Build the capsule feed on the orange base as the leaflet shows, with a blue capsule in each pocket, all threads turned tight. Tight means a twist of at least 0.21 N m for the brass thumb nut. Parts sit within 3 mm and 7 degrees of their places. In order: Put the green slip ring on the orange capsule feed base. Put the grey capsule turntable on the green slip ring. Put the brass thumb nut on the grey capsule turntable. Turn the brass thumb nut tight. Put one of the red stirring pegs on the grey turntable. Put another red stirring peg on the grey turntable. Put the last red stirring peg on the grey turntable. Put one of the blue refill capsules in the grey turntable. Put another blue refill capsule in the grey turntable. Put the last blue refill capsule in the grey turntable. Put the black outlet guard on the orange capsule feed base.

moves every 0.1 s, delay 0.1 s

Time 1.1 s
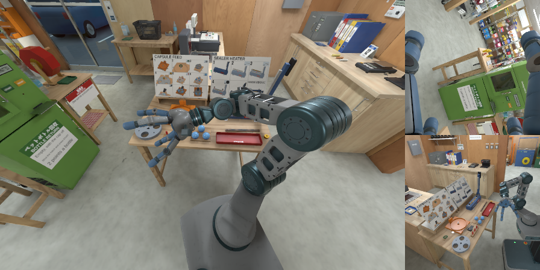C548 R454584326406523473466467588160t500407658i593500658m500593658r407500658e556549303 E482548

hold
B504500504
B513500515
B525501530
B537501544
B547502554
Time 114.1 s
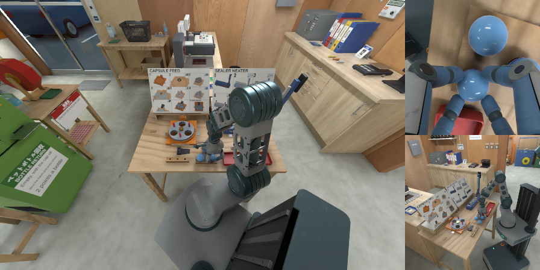C550 R515676358500600500551500586043t500470658i531500658m500531658r470500659e531551319 E448550

Rr507500497
Rm500494498
hold
hold
R500494501
R499482501
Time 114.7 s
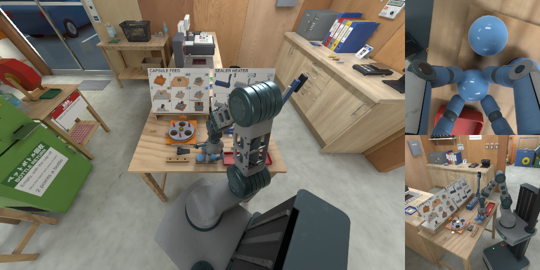C550 R515676357500600500551500586041t500470657i530500658m500530657r470500658e531551319 E448550

R493471504500499500500e508495479
R485463510500498500500e506496482
R476464517500497500500e500498494
R468470523500496500500e492500508
R463478527499496499500e486502520
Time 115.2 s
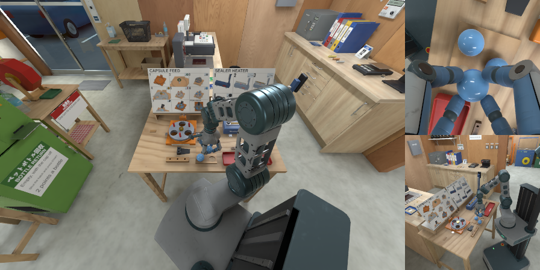C550 R507659363499600501548500588041t500470657i530500657m500530657r470500658e533549312 E448550

R460483528499496499500e481504526
R458486529500495500500e479506527
R458487529500495500500
R459489529500495500500
R458490530501495501500
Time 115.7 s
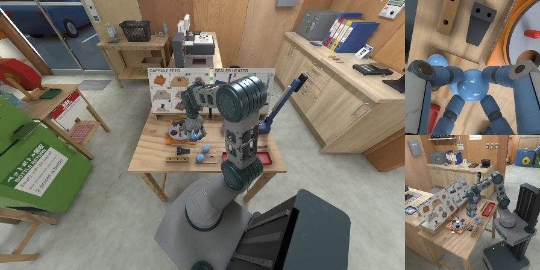C550 R486650378500600499540500592041t500470657i530500658m500530657r470500658e524551324 E448550

R458493530501495501500
R458496530500495500500
R458502530500495500500
R458507529501495500500
R462515526501496500500e469519527
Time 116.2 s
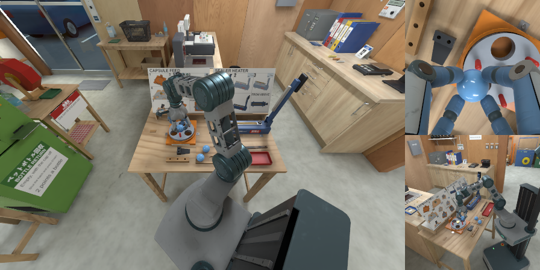C550 R464649394500600499532501595041t500470657i530500657m500530657r470500658e508556341 E448550

R468525522501496500500
R479529515
R489526508501499501500
R496518503
R499508501
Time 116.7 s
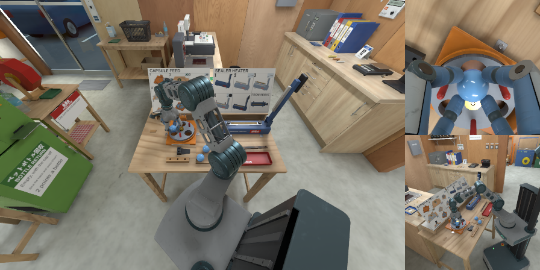C550 R452661403500600499527501596041t500470657i530500657m500530657r470500658e494566353 E448550

hold
hold
hold
R501502500t500506498i489500496m500490496r511500496
R501504499t500511496i483500493m500483493r517500493
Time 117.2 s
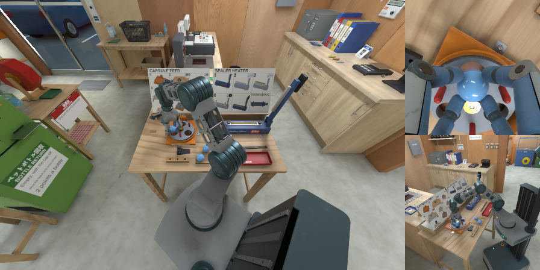C550 R452662403500600500527500596041t500470657i530500657m500530657r470500658e494566353 E448550

R501508499t500512495i481500492m500482492r519500492
R501512500
R500514500
R500513500
R500509500
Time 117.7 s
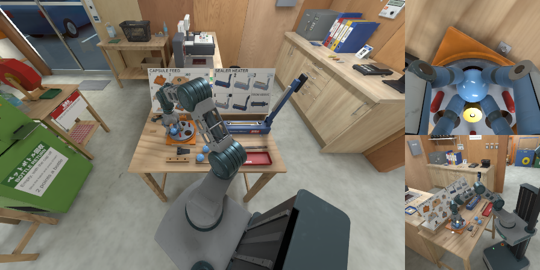C550 R452668403500600500527500596039t500471657i530500657m500529657r471500657e493568354 E448550

R500506500
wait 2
Rt500508497i486500494m500487494r514500494
Rt500503499i495500498m500495498r505500498
Rt500499500i501500500m500501500r499500500
Rt500497500i503500500m500503500r497500500
Rt500495500i505500500m500505500r495500500
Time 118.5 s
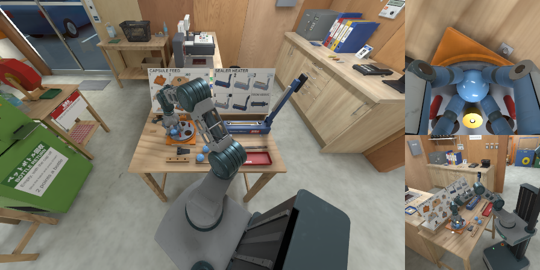C550 R452670403500600500527500596041t500470657i531500657m500530657r470500657e492569355 E448550

Rt500493500i506500500m500506500r492500500
Rt500495500
Rm500502500r494500500
R500498500
R500487500
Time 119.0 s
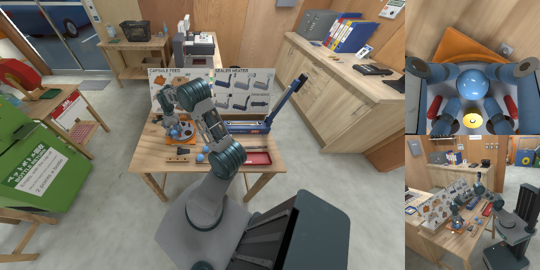C550 R452670403500600500527500596055t500463657i537500657m500537657r462500657e492569355 E448550

R502474499500499500500r501500500
R509467491500497500500r502500500
R518467482500495500500
R528476472500492500500e529482472
R535487465500490500500e533483468
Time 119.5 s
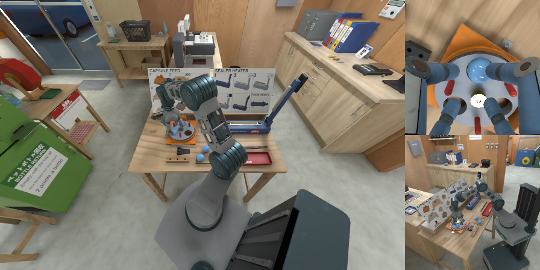C550 R456657399500600500523500597055t500463657i537500657m500537657r462500657e498562349 E448550

R538496461499490499500e533486467
R538501461499490499500
R538506461499489500500
R538509462499489500500
R538511462499490500500
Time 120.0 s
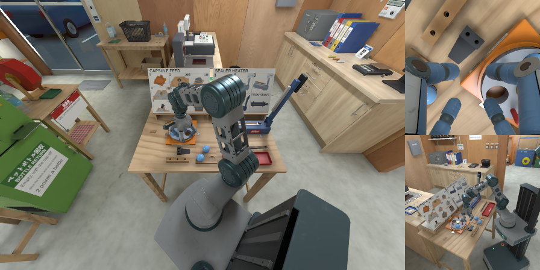C550 R475655379500600501504499600055t500463657i537500657m500537657r463500657e515554331 E448550

R537513463499490500500
R536515464499490499500
R532517468500491499500
R521519478500494500500
R511519489
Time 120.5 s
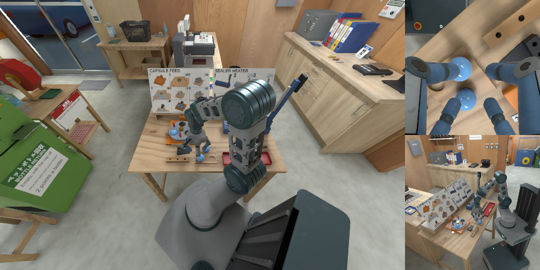C550 R494663360500600501486499599055t500463657i537500657m500537657r463500657e527550317 E448550

R504513496
hold
hold
hold
hold
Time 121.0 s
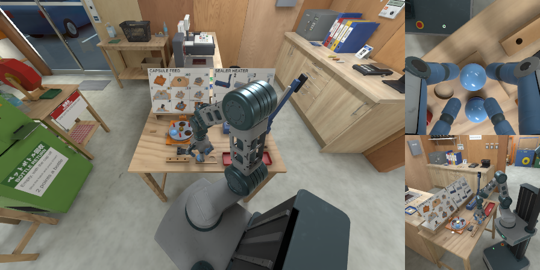C550 R497668357500600500484500599055t500463657i537500657m500537657r463500657e527551317 E448550

hold
R500502501
R501504503
R501508502
R500512500
R500514500
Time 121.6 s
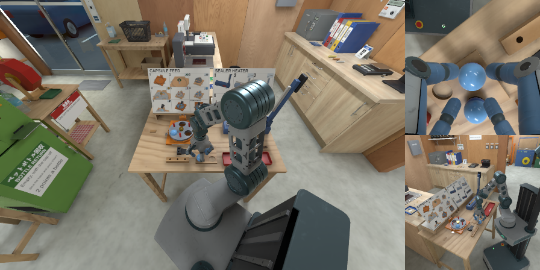C550 R497670358500600500484500599055t500463657i537500657m500537657r463500657e526551319 E448550

R500513500
R500509500
R500505500
R500503500
hold
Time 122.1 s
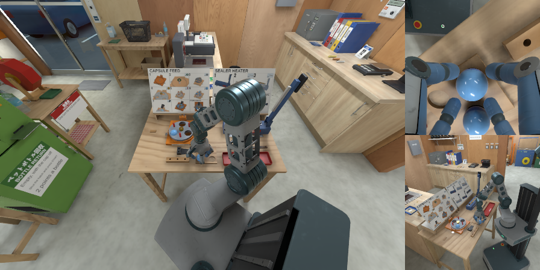C550 R497676358500600500484500599055t500463657i537500657m500537657r463500657e523553323 E448550

hold
hold
Rt500504500i495500500m500496500r505500500
hold
Ri495500500m500496500
Rt500504500i495500500m500496500r505500500
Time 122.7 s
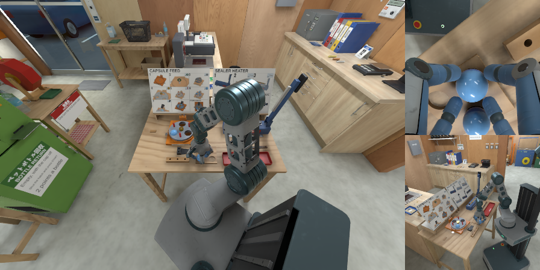C550 R497676358500600500484500599048t500466657i534500657m500534657r466500657e523553323 E448550

Ri495500500m500496500r505500500
Rt500504500i495500500m500496500
Rt500499500i501500500m500496500r499500500
Rt500501499i496500498m500497499r504500498
Rt500503499i493500497m500495498r508500497
Rt500504499r507500498
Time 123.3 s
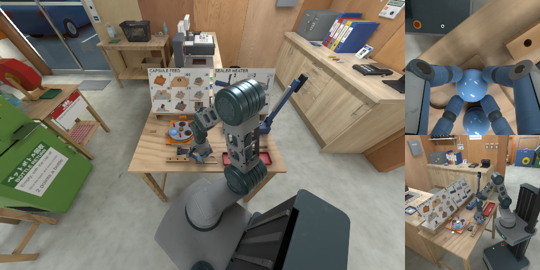C550 R497676358500600500484500599043t500468657i531500658m500530658r469500658e523553323 E448550

hold
hold
hold
hold
R500494501
R499483502500499500500
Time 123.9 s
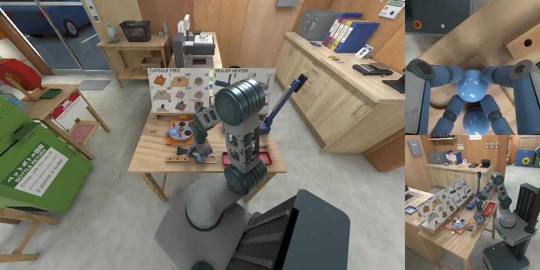C550 R497676358500600500484500599041t500469657i530500657m500530657r470500657e523553323 E448550

R495475509
R490472521500499500500
R485475532499498499500
R482481538499498499500
R480486542500498500500e486509525
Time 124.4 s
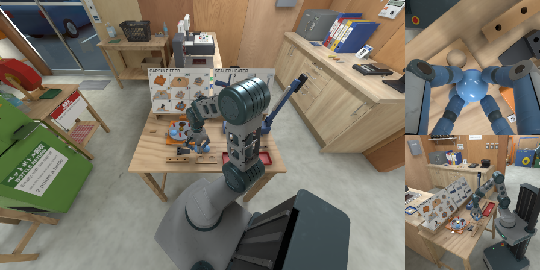C550 R492663368500600500481500598041t500469657i530500657m500530657r470500657e525551322 E448550

R479489544501498500500e484511526
R479491544501498500500
R478494544500497500500
R479497543500497500500
R481501540
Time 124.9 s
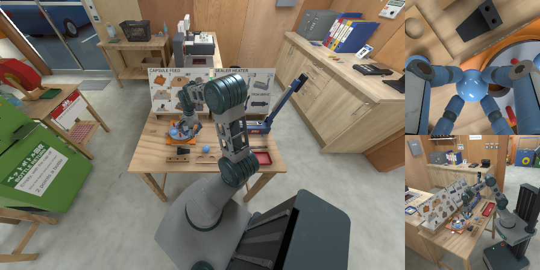C550 R481658391500600499477501597041t500469657i530500657m500530657r470500657e516556337 E448550

R485506531501498500500
R491512518
R496512507
R499506502
hold
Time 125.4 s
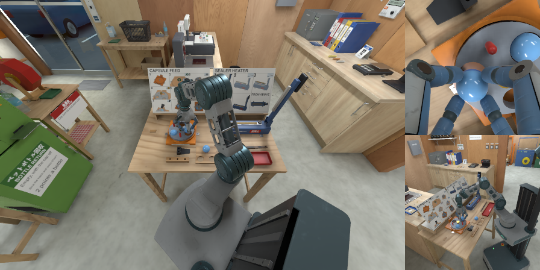C550 R476662403500600499475501597041t500469657i530500657m500530657r470500657e508562349 E448550

hold
hold
R500502500t500506498i489499496m500491496r511499496
R500505500t500510496i483499493m500484493r517499493
R501509500t500511496i482499493m500483493r519499492
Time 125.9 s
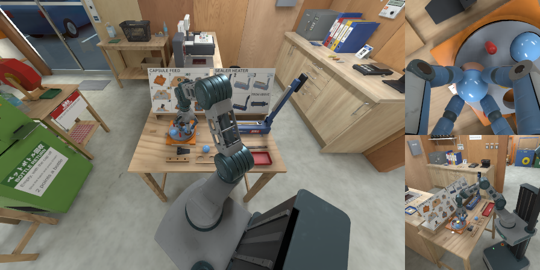C550 R476662403500600500475500597040t500470657i530500657m500529657r470500657e508562349 E448550

R500511500t500511496i482499493r518499492
R500513500i482499493r518499492
R500513500i482499493r518499492
R500510500i482499493r518499493e500506502
R500505500i482499493r518499493
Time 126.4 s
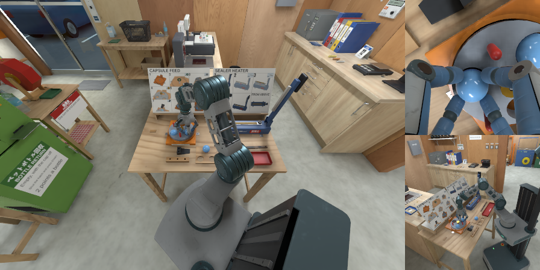C550 R476669403500600500475500597039t500470657i529500657m500528657r471500657e507564351 E448550

R500502499i482499493r518499493
Ri482499492r518499492
R500500500i483499492r518499492
Ri483499492r518499492
Rt500508497i487499495m500488495r514499495
Rt500503499i495500498m500496498r505500498
Rt500499500i501500500m500501500r499500500
Rt500497500i503500500m500503500r497500500
Rt500495500i505500500m500505500r495500500
Rm500504500
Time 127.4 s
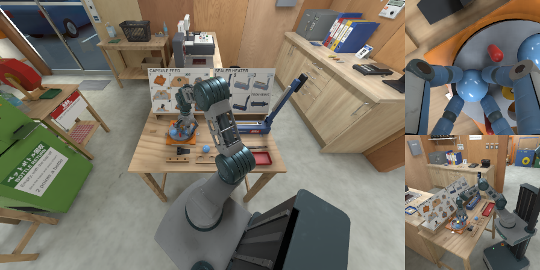C550 R476670403500600500475500597043t500468657i531500657m500531657r469500657e507565351 E448550

Rt500498500
hold
R500498500
R500487500
R502474498i502500500m500501500r498500500
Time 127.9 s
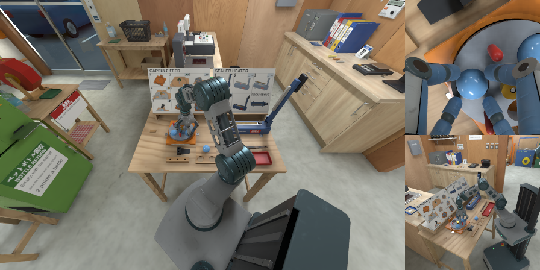C550 R476669403500600500475500597051t500465657i535500657m500534657r465500657e507565351 E448550

R509468491500499500500t500499500m500502500
R519471481
R530484471500498500500
R537498465500497500500
R539507462499496500500t500499500
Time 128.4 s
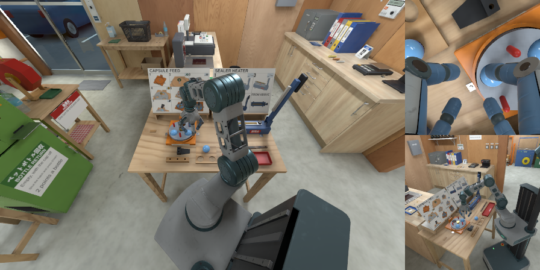C550 R486657393500600501472499596053t500464657i537500657m500536657r463500657e515557340 E448550

R538510462499497500500
R536513464499497500500
R533516468499497499500
R523519478
R512519489e504504498
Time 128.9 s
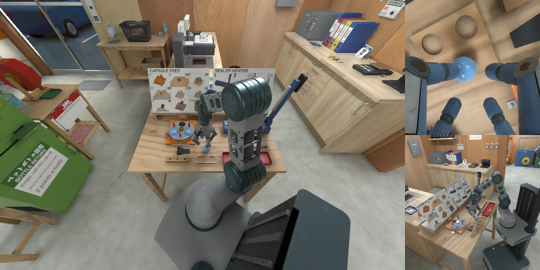C550 R504664375500600500467500594054t500463657i537500657m500536657r463500657e527552325 E448550

R504512496500500500500
hold
hold
R500500501
hold
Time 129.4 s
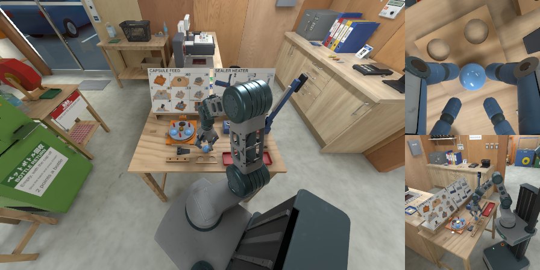C550 R506668373500600500467500594054t500463657i537500657m500536657r463500657e528553325 E448550

hold
R500502501
R500505502
R500509501
R500512500
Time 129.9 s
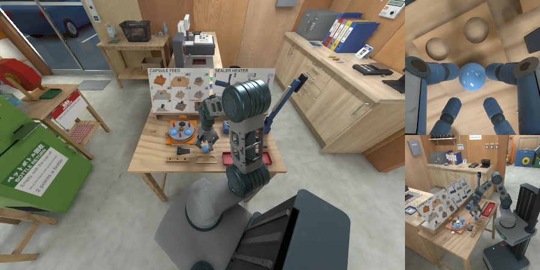C550 R506669374500600500467500594054t500463657i537500657m500536657r463500657e528554326 E448550

R500513500
R500513500
R500510500
R500506500
hold
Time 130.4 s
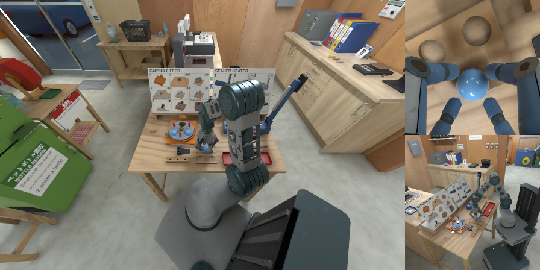C550 R506675374500600500467500594054t500463657i537500657m500536657r463500657e526556330 E448550

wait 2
Rt500503500i496500500m500496500r504500500
hold
Rt500503500i496500500r504500500
Rt500503500i496500500m500496500r504500500
Rt500503500i496500500r504500500
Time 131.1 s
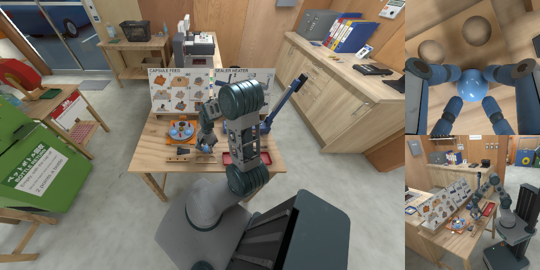C550 R506676374500600500467500594047t500466657i533500657m500533657r467500657e526556330 E448550

Rt500503500i496500500m500496500r504500500
Rt500503501i501500500m500496501r499500500
Rt500499500i499500499m500501500r501500499
Rt500502499i494500498m500496498r506500498
Ri493500498m500495497r507500498
Rt500503499m500494498
hold
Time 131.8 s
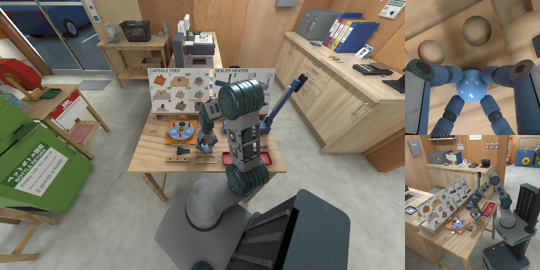C550 R506676374500600500467500594042t500469657i530500657m500530657r470500657e526556330 E448550

hold
hold
R499494501
R498484502500499500500
R492475509500498500500
R484471519500495500500
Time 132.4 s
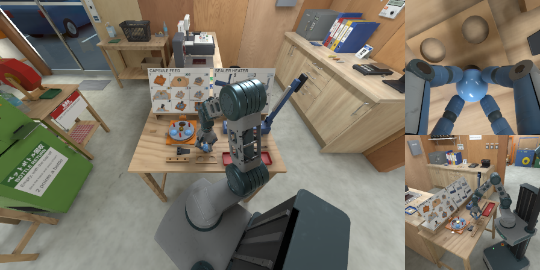C550 R506671374500600500466500594041t500469657i530500657m500529657r470500657e526555329 E448550

R477471527500493500500
R473473531500492500500
R472475533500492500500
R471476534500492500500
R471479534500491500500
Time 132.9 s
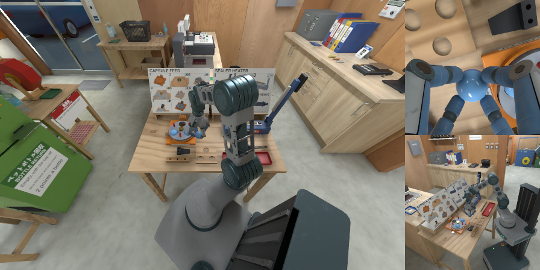C550 R493656390500600500454500589041t500469657i530500657m500529657r470500657e522554333 E448550

R470482535500491500500
R468487537500491499500e477515529
R467491538500491499500
R468498537501491500500
R468505537501490501500
